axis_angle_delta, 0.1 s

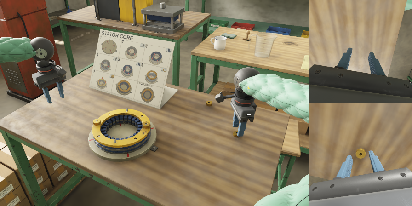R 870 -292 39, 0 0 -100, 87 49 1, 44. L 674 413 117, 0 -1 -100, -94 34 -1, 44. Base. Camera 50 -356 677, 74 38 -56, 43 -90 -3

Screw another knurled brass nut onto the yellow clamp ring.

right position: 0.0 0.0 -1.1
left position: 0.0 0.0 0.0
